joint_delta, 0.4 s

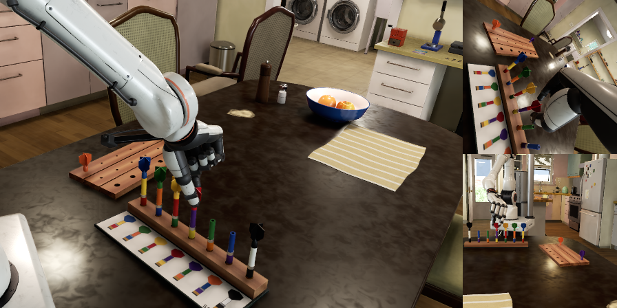R joints 6 -8 141 59 38 -135, 500 71 160, 28 -8 -96, 52 85 8, 21, tips 21 37 176, 21 96 177, 10 63 96, -14 58 85, -31 57 76. Torso joints 460. Camera 102 -638 659, 50 74 -45, 85 -51 11

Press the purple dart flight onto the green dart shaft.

R467459465387519640503t501496500i500503500m500498507r500498507l501499507
